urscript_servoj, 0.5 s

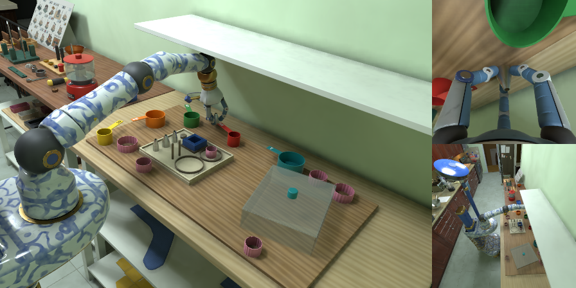R joints -6 66 1 35 -6 66 -14, 761 49 905, 23 -7 -97, 91 37 19, 24, tips 0 -20 146, 17 10 146, -18 10 146. Torso joints 517. Base. Camera -218 -804 1585, 65 55 -52, 68 -73 6
servoj([-0.0983, 1.1605, 0.0125, 0.6090, -0.1099, 1.1533, -0.2405])
rq_move(212)
set_thumb([0.000, -0.020, 0.146])
set_index([0.017, 0.010, 0.146])
set_middle([-0.018, 0.010, 0.146])
set_torso([0.517])
set_base([0.000, 0.000, 0.0000])

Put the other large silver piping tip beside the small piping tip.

servoj([-0.3571, 1.0708, -0.1947, 0.8092, -0.3396, 1.0317, -0.0557])
rq_move(240)
set_thumb([0.000, -0.013, 0.143])
set_index([0.009, 0.005, 0.142])
set_middle([-0.010, 0.005, 0.142])
set_base([0.000, 0.000, -0.0001])
